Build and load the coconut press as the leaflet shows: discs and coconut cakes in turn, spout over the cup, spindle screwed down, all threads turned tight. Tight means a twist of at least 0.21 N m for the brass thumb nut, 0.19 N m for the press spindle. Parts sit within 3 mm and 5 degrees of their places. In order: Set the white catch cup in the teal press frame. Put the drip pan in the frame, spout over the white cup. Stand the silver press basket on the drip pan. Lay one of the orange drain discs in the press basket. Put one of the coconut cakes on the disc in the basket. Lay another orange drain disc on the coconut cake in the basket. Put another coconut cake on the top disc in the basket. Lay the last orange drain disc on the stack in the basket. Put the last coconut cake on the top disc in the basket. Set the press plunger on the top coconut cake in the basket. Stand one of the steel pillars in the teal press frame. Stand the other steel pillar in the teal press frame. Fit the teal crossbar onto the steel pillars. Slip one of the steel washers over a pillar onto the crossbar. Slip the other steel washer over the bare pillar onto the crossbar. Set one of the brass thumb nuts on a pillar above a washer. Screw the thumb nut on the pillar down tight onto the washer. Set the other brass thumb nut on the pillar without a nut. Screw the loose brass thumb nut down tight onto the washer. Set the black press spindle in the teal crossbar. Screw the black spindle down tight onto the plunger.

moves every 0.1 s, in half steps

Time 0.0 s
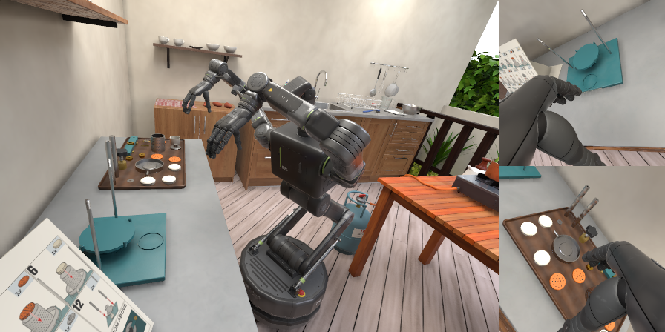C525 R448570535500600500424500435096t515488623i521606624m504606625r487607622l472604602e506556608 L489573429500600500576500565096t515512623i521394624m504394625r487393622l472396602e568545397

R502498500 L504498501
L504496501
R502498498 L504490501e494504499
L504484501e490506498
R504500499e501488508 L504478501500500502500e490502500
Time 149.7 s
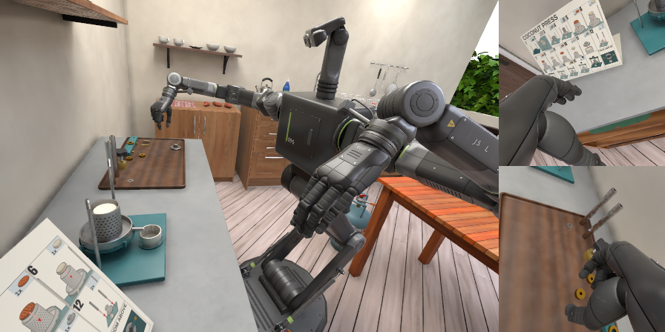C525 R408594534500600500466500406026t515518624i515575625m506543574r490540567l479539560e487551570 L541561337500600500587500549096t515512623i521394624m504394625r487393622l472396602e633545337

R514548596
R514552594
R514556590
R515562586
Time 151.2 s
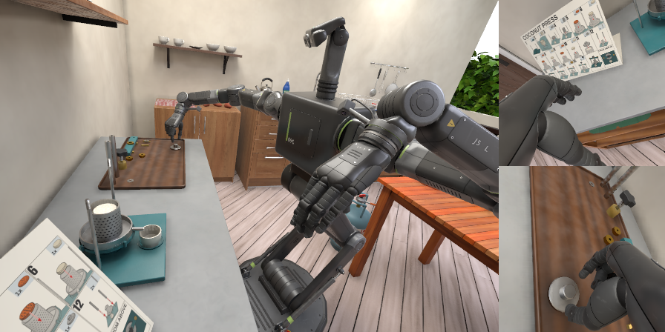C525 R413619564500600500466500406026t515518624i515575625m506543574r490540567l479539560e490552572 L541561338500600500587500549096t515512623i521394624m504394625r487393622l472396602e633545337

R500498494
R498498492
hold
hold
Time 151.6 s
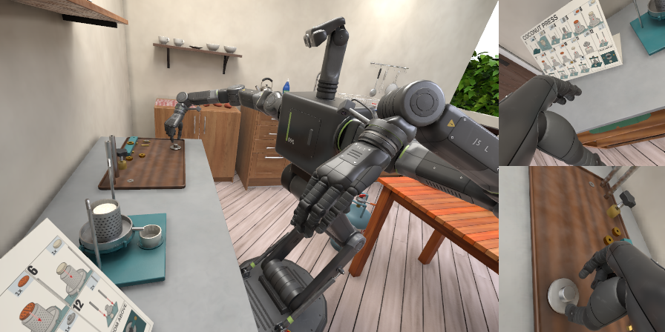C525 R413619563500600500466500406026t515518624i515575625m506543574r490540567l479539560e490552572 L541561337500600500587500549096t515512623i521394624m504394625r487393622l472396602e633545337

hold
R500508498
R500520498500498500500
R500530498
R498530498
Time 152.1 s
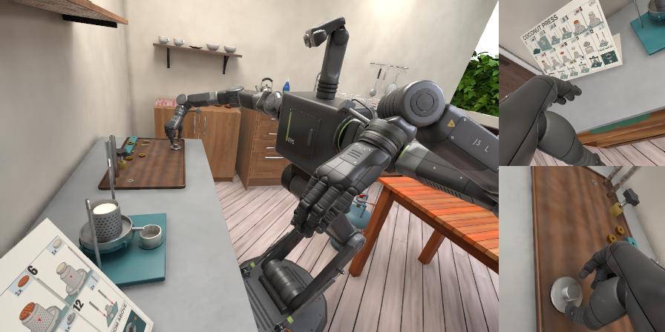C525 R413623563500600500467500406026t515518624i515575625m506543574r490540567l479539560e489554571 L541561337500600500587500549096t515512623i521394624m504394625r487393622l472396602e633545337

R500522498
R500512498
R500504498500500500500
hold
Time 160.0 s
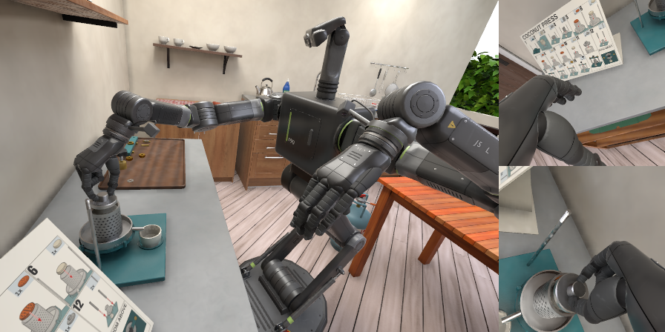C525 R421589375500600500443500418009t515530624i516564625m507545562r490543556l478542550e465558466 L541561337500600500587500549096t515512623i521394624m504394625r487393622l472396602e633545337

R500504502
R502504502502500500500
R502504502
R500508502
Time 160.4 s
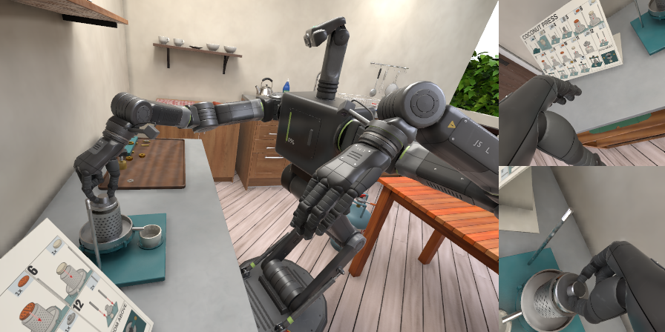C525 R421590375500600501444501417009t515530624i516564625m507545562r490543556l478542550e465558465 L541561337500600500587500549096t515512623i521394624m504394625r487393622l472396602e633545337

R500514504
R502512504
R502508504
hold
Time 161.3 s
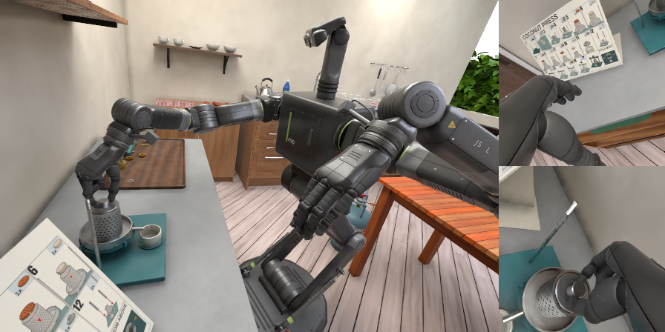C525 R421594375500600501443501418009t515530624i516564625m507545562r490543556l478542550e465560465 L541561337500600500587500549096t515512623i521394624m504394625r487393622l472396602e633545337

Rt500499500i500501500
Rt500499500i500501500
Rt500498500i500502500
Rt500498500i500502500
Rt500494500i500505500m500500502r500499501l500499501
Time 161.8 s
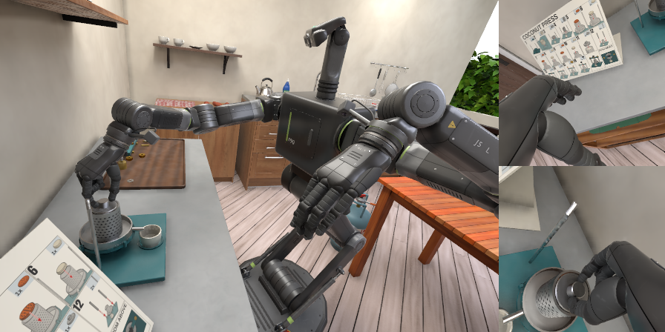C525 R421593375500600501443501418013t515528625i515567625m507545562r490543556l478542550e465560465 L541561337500600500587500549096t515512623i521394624m504394625r487393622l472396602e633545337

Rt500492500i500507500m500499506r500499502l501497503
Rm500498507r500498506l500499504
Rm500499507r500499504l501499503
Rm500500506r500499507l501500506
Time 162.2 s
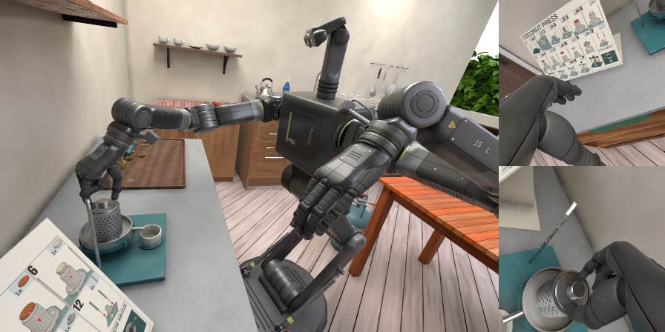C525 R421593375500600501443501418023t515520624i515573625m507543570r490541561l478540554e465560465 L541561337500600500587500549096t515512623i521394624m504394625r487393622l472396602e633545337

Rr500499505l501499504
R500496504r500499503l500500504
R500486504m500500501r500500502
R500474502r500500501
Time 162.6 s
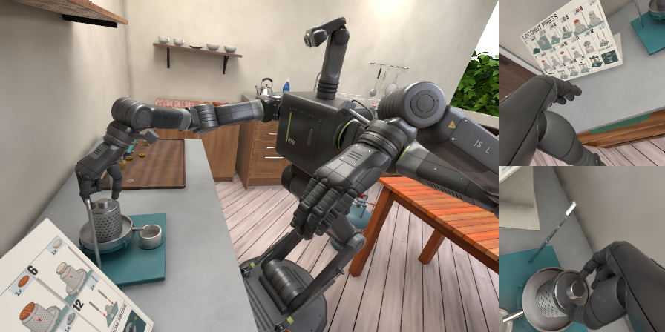C525 R421593375500600501443501418024t515520624i515574625m507543574r490540565l479539559e465560465 L541561337500600500587500549096t515512623i521394624m504394625r487393622l472396602e633545337

R502472502
R502480502
hold
R500494504
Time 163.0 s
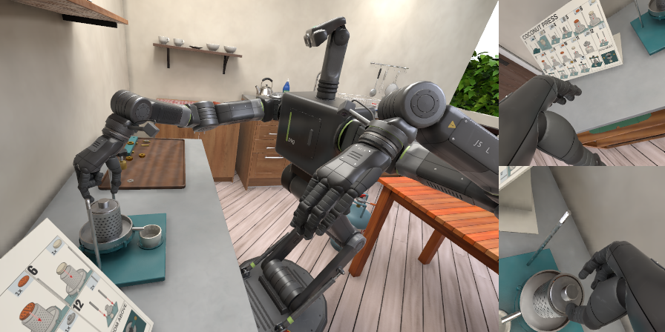C525 R421589375500600501443501418024t515520624i515574625m507543574r490540566l478539559e465558465 L541561337500600500587500549096t515512623i521394624m504394625r487393622l472396602e633545337

hold
hold
hold
R500498504 B500500501
R498498508 B500499503
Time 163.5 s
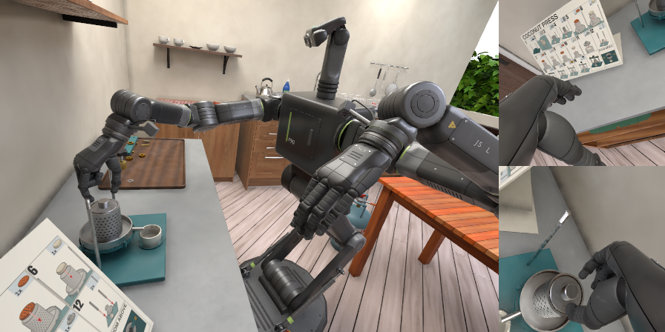C525 R421589375500600501444501417024t515520624i515574625m507543574r490540566l478539559e465558465 L541561337500600500587500549096t515512623i521394624m504394625r487393622l472396602e633545337

R494498512500502500500 B500499505
R492498516500504500500 B499498507
R490498518500504500500 B499498509
R488496520500504500500 B499498511
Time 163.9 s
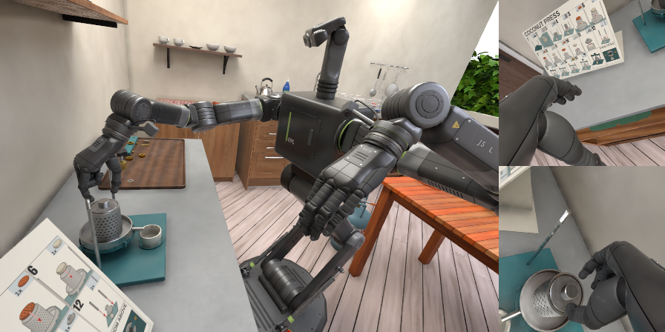C525 R421589375500600501444501417024t515520624i515574625m507543574r490540566l478539559e464558465 L543561337500600500586500551096t515512623i521394624m504394625r487393622l472396602e635545339

R486496524500506500500 B498497513
R484498526500506500500 B498496515
R481498532500506500500 B498496516
R479498533500508500500 B498496518
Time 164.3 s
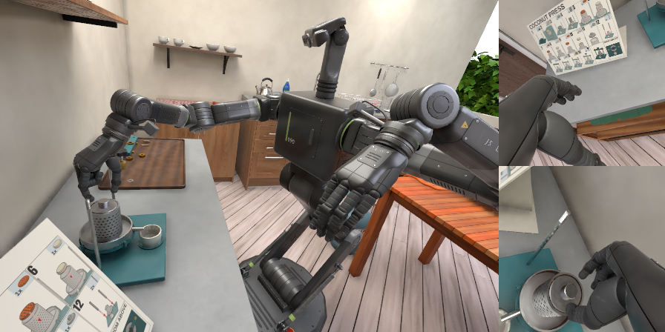C525 R421589375501600501444501417024t515520624i515574625m507543574r490540566l478539559e462559466 L549561338500600500583500555096t515512623i521394624m504394625r487393622l472396602e640545343

R478500533500508500500 B498496519
R480498535498508500500 B498495521
R477496538500510500500 B498495521
R474496540500510500500 B498495522
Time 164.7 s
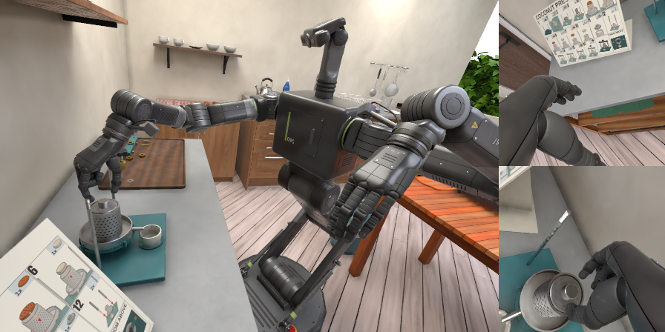C525 R421589375500600501443501418024t515520624i515574625m507543574r490540566l478539559e458560467 L556561339500600500580500560096t515512623i521394624m504394625r487393622l472396602e647545350

R473498541500510500500 B497495523
R475500541500510500500e484500534 B497495524
R474498543500510500500 B498494525
R471496542500510500500 B498494525
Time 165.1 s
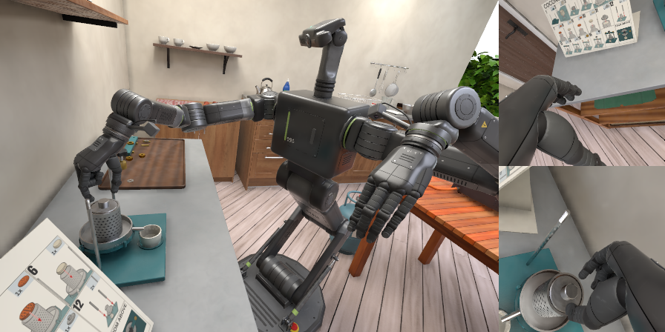C525 R421589375500600501443501418024t515520624i515574625m507543574r490540566l478539559e454561468 L564561340500600500576500565096t515512623i521394624m504394625r487393622l472396602e654545358

R472498542500508500500 B497494524
R473498542500510500500 B497495523
R475496542500510500500 B497495523
R474498541500510500500 B498495523
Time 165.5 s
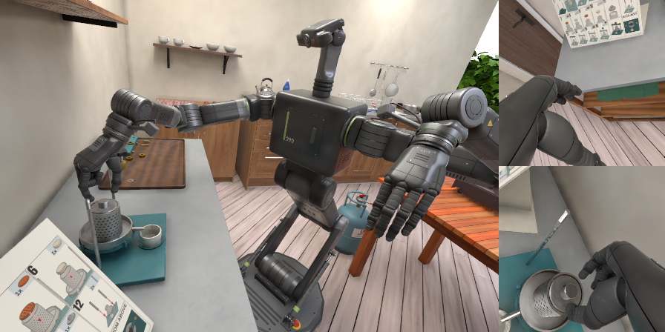C525 R421588375500600501443501418024t515520624i515574625m507543574r490540566l478539559e451562469 L573561343500600500570500571096t515512623i521394624m504394625r487393622l472396602e661545367

R476498539500508500500 B498495523
R475498537500508500500 B498495522
R475500534500508500500 B498495520
R479498533500508500500 B498495519
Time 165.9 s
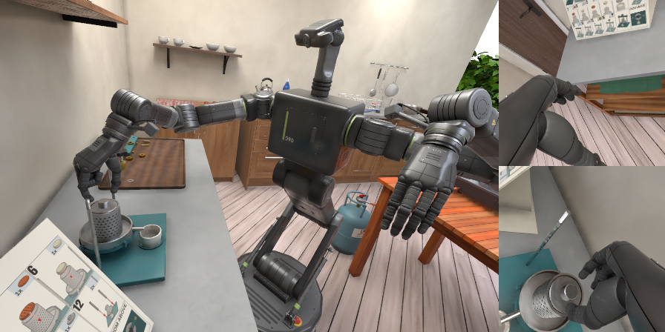C525 R421589375500600501443501418024t515520624i515574625m507543574r490540566l478539559e447563469 L579561346500600500566500575096t515512623i521394624m504394625r487393622l472396602e667545376

R481498532500508500500 B498496518
R481496530500506500500 B498496517
R482498526500506500500 B498497514
R485498524500506500500 B498497513
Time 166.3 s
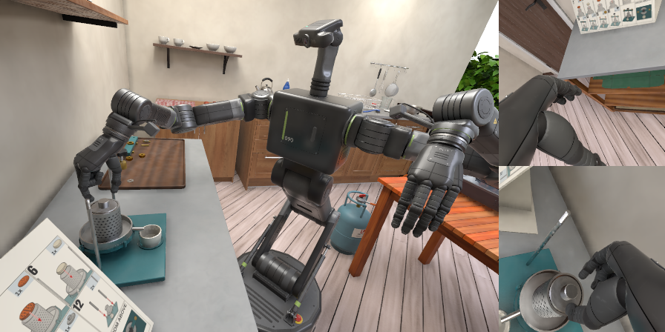C525 R421589375500600501443501418024t515520624i515574625m507543574r490540566l478539559e445564470 L585561349500600500562500578096t515512623i521394624m504394625r487393622l472396602e671545383

R488498521 B499498511
R490498515500504500500 B499498509
R490500513 B499498507
R494500510 B499498505
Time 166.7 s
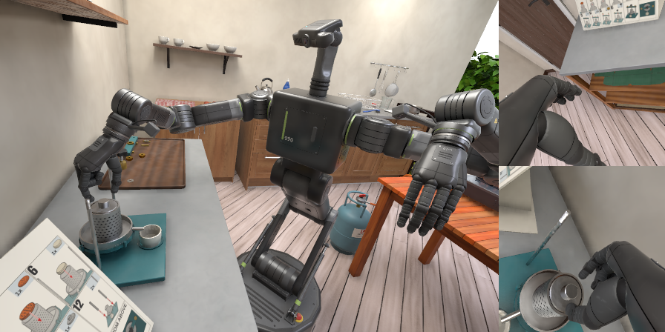C525 R421589375500600501443501418024t515520624i515574625m507543574r490540566l478539559e443564470 L588561350500600500560500580096t515512623i521394624m504394625r487393622l472396602e673545387

R497498507 B500499503
R498498504
hold
hold
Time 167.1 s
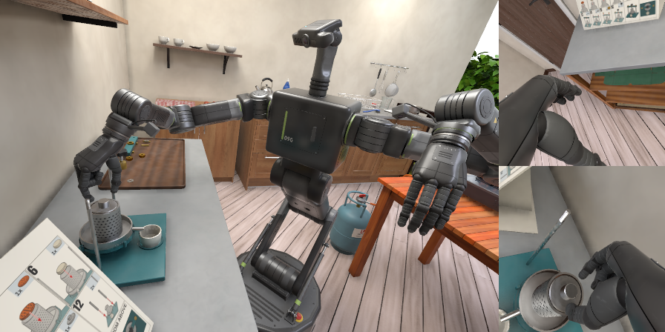C525 R421589375500600501444501417024t515520624i515574625m507543574r490540566l478539559e443564470 L589561350500600500560500580096t515512623i521394624m504394625r487393622l472396602e673545387

hold
hold
R500482504t500502500i500499500
R500464511497500501500t500506499i500495499m500500499r500500499l501500499
R500444526497498503500t500501500i500499500m500500501r500500501l501500500
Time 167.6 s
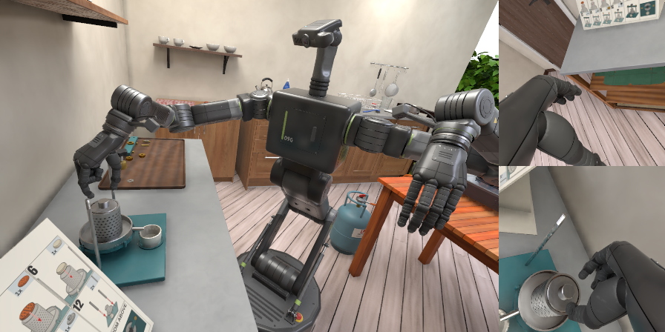C525 R421585376500600500444500417021t515522624i515572625m507543574r490540566l479539559e442563470 L588561350500600500560500580096t515512623i521394624m504394625r487393622l472396602e673545387

R499432548495498502500r500500501
R497430573494498504500
R494442591494498504500
R488456601494498504500r500500499
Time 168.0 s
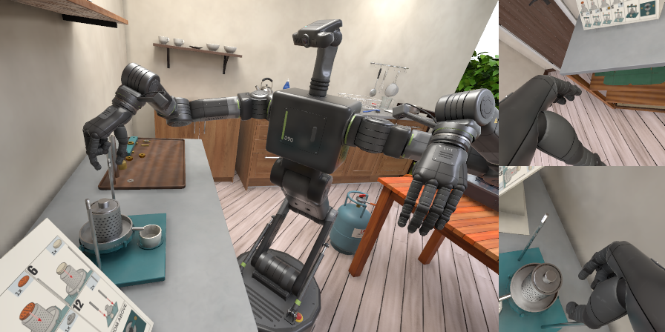C525 R421572389496600496445495417022t515521624i515573625m507543575r490540567l479539559e438560482 L589561350500600500560500580096t515512623i521394624m504394625r487393622l472396602e673545387

R483464606492498503500
R479476606492498503500
R473482606494498504500e496490613
R467486608494498504500
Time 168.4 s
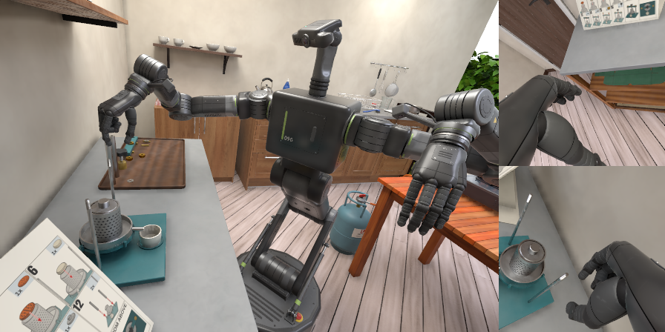C525 R416566411493599490446488416022t515521624i515573625m507543575r490540566l479539559e436560504 L588561350500600500560500580096t515512623i521394624m504394625r487393622l472396602e673545387

R464490606494496504500
R459494602492496503500
R456498599492498503500
R452502599492498503500
